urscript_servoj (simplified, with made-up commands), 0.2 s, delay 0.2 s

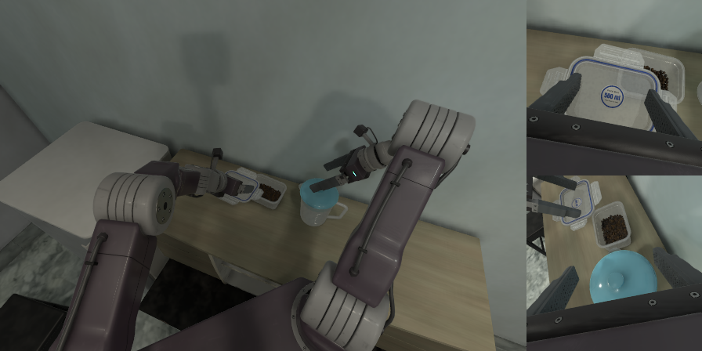R joints 56 44 95 48 63 61, 414 -402 204, 46 50 -74, 58 -79 -17, 110. L joints -30 60 80 81 14 82, 558 -170 122, 40 -50 -77, -78 -62 0, 94. Torso joints 777. Camera 14 -33 820, 59 -25 -76, -39 -92 0
right: servoj([0.9733, 0.7597, 1.6527, 0.8303, 1.1045, 1.0660])
right: rq_move(0)
left: servoj([-0.5183, 1.0466, 1.3935, 1.4121, 0.2442, 1.4324])
left: rq_move(37)
set_torso([0.777])

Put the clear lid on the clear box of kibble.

right: servoj([0.7972, 0.8082, 1.4581, 0.8478, 1.1897, 1.4048])
left: servoj([-0.5248, 1.0445, 1.3897, 1.3977, 0.2447, 1.4512])
left: rq_move(26)
